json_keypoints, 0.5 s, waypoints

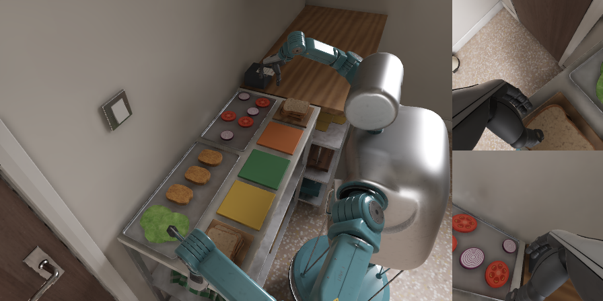R 558 -386 145, 0 0 -100, 94 -33 0, 78, tips 15 0 124, 21 93 126, 4 94 125. L 422 446 68, 5 -69 -72, 5 -72 69, 42, tips 15 -19 124, 21 -75 125, 4 -75 125. Base. Camera 199 718 864, 34 -62 -71, -90 -44 -4
{"right": {"points": [558.5, -386.4, 265.3, 511.7, -370.0, 145.5, 604.6, -402.2, 145.2], "thumb": [15.1, 0.1, 124.3], "index": [21.1, 93.4, 125.6], "middle": [4.1, 93.6, 125.3]}, "left": {"points": [416.5, 529.2, 154.1, 423.8, 424.1, 89.0, 421.0, 468.5, 46.1], "thumb": [15.1, -18.6, 124.3], "index": [21.1, -75.3, 125.3], "middle": [4.3, -75.5, 125.2]}, "base": [0.0, 0.0, 0.000]}

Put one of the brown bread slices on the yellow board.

{"right": {"points": [558.2, -385.7, 265.3, 511.3, -370.3, 145.3, 604.8, -401.7, 145.2], "thumb": [15.3, -0.2, 124.3], "index": [21.1, 93.5, 125.5], "middle": [4.1, 93.1, 125.3]}, "left": {"points": [415.0, 533.3, 148.5, 423.7, 426.0, 87.2, 420.4, 469.0, 42.8], "thumb": [15.2, -18.7, 124.3], "index": [21.0, -74.9, 125.3], "middle": [4.3, -75.8, 125.4]}, "base": [-0.3, -0.2, 0.000]}
